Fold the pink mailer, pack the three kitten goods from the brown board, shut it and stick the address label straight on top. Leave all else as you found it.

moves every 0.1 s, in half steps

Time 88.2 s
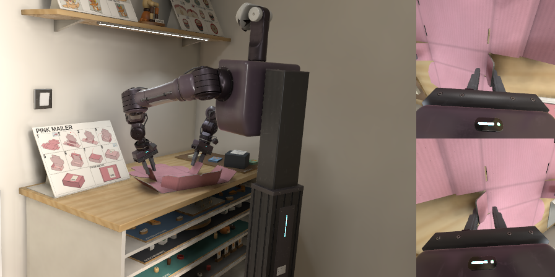C510 R492631776471593476428462441031e573540758 L440631734529593524428537441025e433539648

R502498498500500500495 L502498498500500500495
R502498498500500500495
R502498498500500500495 L502498498502500500495
R503498496502500500495
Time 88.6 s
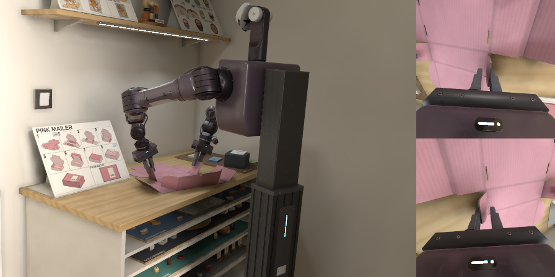C510 R492631776471593476428462441021e572540758 L440631734529593524428538441015e433539648

R501498496502500500495 L501498496500500500495
R501498496500500500495
R502500498500500500495 L502498498500500500497
R502500498500500500496
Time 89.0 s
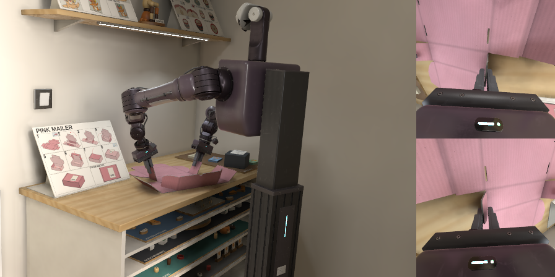C510 R492631776471593476429463441011e573540758 L440631734529593524429538441005e432539648

R502498498500500500497 L502498498500500500497
hold
R503498496500500500497
hold
